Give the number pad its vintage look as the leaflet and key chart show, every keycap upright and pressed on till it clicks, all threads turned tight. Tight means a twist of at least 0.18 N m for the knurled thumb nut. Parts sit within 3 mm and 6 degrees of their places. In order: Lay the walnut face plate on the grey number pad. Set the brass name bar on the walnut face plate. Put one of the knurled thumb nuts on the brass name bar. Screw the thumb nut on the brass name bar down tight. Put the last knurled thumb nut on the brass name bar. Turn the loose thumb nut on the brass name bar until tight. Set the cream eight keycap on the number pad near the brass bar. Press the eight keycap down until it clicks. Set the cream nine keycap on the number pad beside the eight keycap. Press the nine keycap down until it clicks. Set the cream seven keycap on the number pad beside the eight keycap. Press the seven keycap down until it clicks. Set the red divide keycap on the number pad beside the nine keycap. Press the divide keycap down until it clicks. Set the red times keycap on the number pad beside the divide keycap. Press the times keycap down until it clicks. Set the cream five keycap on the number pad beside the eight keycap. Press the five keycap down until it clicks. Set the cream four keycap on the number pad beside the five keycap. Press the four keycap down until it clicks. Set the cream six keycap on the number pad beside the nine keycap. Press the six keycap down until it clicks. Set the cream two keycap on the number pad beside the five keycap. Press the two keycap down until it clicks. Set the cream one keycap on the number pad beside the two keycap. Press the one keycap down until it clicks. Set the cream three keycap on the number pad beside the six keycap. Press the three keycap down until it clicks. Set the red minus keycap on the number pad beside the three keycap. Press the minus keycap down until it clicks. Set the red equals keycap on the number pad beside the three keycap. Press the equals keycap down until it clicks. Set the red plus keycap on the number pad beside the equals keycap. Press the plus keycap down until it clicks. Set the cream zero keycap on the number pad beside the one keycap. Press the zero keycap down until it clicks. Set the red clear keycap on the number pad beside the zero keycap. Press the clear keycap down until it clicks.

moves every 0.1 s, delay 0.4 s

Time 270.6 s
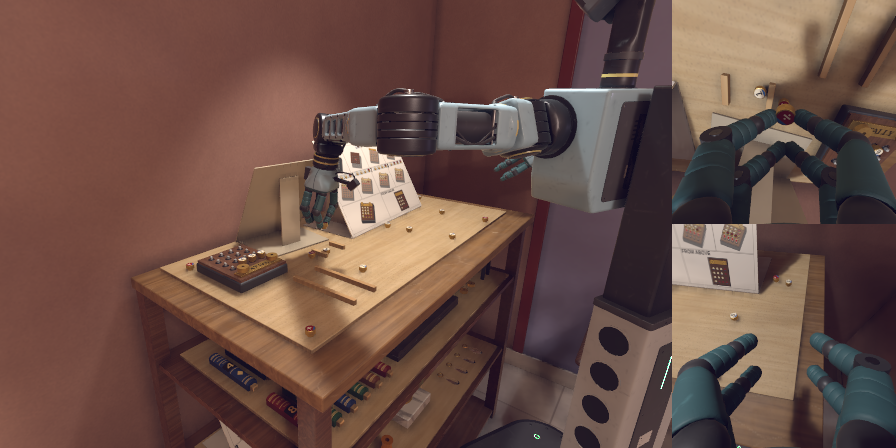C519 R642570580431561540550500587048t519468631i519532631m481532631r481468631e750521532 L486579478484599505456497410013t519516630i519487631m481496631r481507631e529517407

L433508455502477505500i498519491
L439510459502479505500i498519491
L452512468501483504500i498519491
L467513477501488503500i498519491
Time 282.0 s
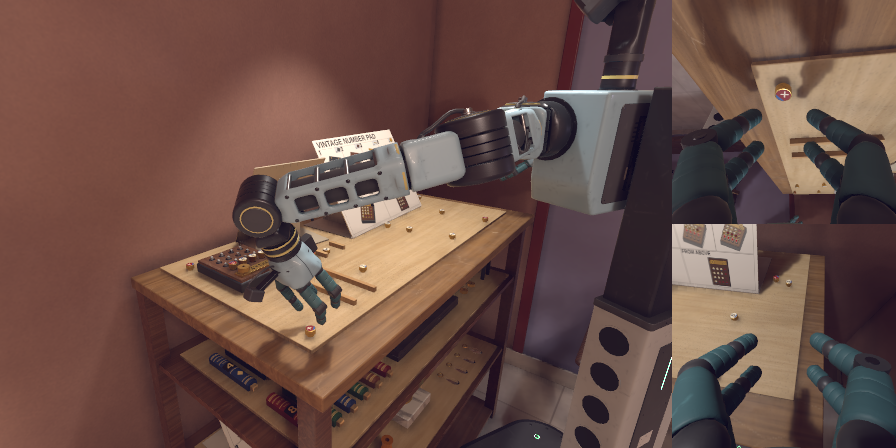C519 R642570580431561540550500587048t519468631i519532631m481532631r481468631e750522532 L492590401533589532430500572041t519529631i519471631m481472631r481529631e548522386

L501518499499503501500t500495500i500505500m500506500r500495500
L502511499t500495500i500505500m500506500r500495500
L501505500t500495500i500505500m500506500r500495500
L501501500500500500500t500495500i500505500m500506500r500495500
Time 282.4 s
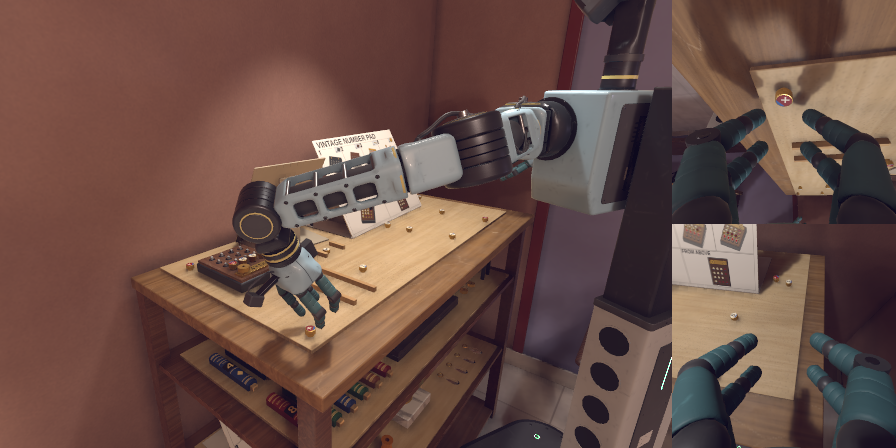C519 R642570580431561540550500587048t519468631i519532631m481532631r481468631e750522532 L492594401534589531432500574033t519524631i519476631m481476631r481525631e547523387

L501500500t500495500i500505500m500506500r500495500
Lt500495500i500505500m500506500r500495500
Lt499500500i500501500m500506500r500495500
Lt500500499m500506499r500495500
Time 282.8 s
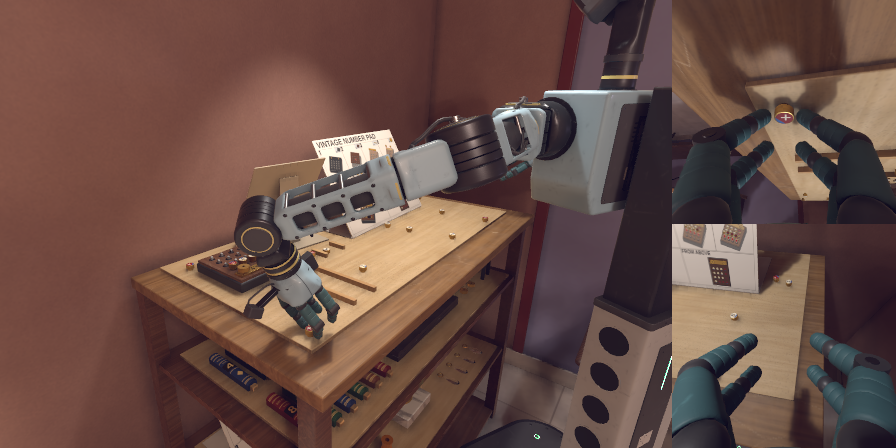C519 R642570580431561540550500587048t519468631i519532631m481532631r481468631e750522532 L492598401534589529434500575021t519519631i519481631m481483631r481519631e546524387

Li500500499m500506499r500495500
Lm500505500r500495500
Lr500495500
Lr500495500
